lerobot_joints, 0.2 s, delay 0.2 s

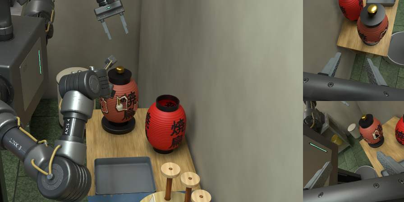R joints 82 42 -39 133 -65 34 -56, 344 -83 357, -23 81 -54, 93 2 -37, 110. L joints 26 106 10 140 -66 28 -105, 357 385 316, 42 -34 -84, -90 -25 -35, 60. Torso joints 682. Camera 605 -1322 1137, -5 84 -55, 99 9 6
{"right_j1.pos": 81.6, "right_j2.pos": 41.8, "right_j3.pos": -38.6, "right_j4.pos": 132.8, "right_j5.pos": -65.0, "right_j6.pos": 34.4, "right_j7.pos": -55.9, "right_grip.pos": 100, "left_j1.pos": 26.0, "left_j2.pos": 105.7, "left_j3.pos": 10.1, "left_j4.pos": 140.1, "left_j5.pos": -65.5, "left_j6.pos": 28.4, "left_j7.pos": -104.7, "left_grip.pos": 54, "t1.pos": 681.5}

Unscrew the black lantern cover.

{"right_j1.pos": 81.5, "right_j2.pos": 41.9, "right_j3.pos": -38.6, "right_j4.pos": 132.6, "right_j5.pos": -65.0, "right_j6.pos": 34.5, "right_j7.pos": -56.1, "right_grip.pos": 100, "left_j1.pos": 2.5, "left_j2.pos": 122.9, "left_j3.pos": 21.9, "left_j4.pos": 139.8, "left_j5.pos": -50.3, "left_j6.pos": 28.4, "left_j7.pos": -103.0, "left_grip.pos": 54, "t1.pos": 681.4}
